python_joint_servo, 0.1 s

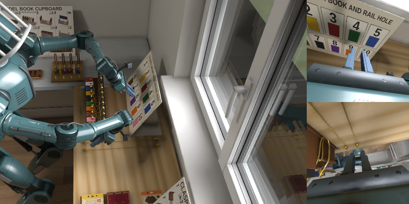R joints 86 11 -107 57 -58 108 -144, 429 -100 61, -68 -12 -72, 18 -98 -1, 17. L joints 88 25 -79 94 51 -91 -103, 593 98 211, 61 10 -78, 20 -98 2, 17. Torso joints 295. Base. Camera 614 -1136 1349, 5 72 -69, 100 1 8
right.servo_j([1.492, 0.187, -1.868, 0.997, -1.021, 1.891, -2.520])
right.gripper.move(0.017)
left.servo_j([1.528, 0.444, -1.376, 1.645, 0.891, -1.583, -1.804])
left.gripper.move(0.017)
torso.move(0.295)
base.move(0.000, 0.000, 0.000)

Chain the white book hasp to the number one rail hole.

right.servo_j([1.456, 0.167, -1.875, 0.948, -1.031, 1.892, -2.539])
left.servo_j([1.528, 0.439, -1.392, 1.645, 0.859, -1.561, -1.821])
